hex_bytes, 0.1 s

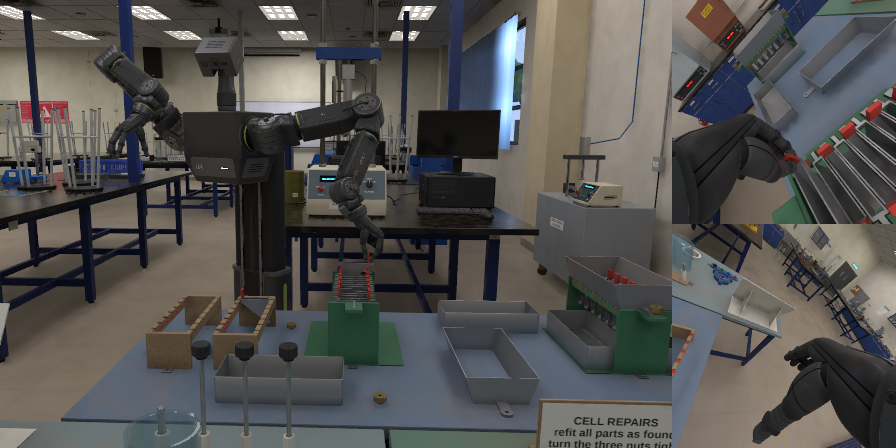R -583 66 1532, 0 100 0, -54 0 -84, 81, tips 13 -10 103, 18 89 104, 3 90 105, -11 90 102, -24 88 86. L 97 349 1485, -13 99 1, -99 -13 3, 1, tips 13 -32 105, 20 -46 105, 5 -46 106, -9 -35 47, -18 -35 43. Base. Camera 562, 0 17 99, 100 -1 0

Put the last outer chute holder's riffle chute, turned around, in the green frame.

8008008008008008000008008008008008008008008008008008008008008008007F880184C800800800FFF800800800800800800800800800800800800800800800800800800
